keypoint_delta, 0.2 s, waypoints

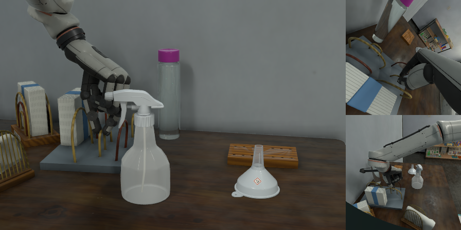R -162 320 1035, -11 98 -17, 99 8 -14, 0, tips 22 55 176, 23 77 178, 9 61 101, -14 57 90, -30 57 81. Camera 400, 0 27 96, 100 1 0

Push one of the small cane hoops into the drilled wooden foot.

R500500500t501510497i502489497m500500495r500500496l501501497
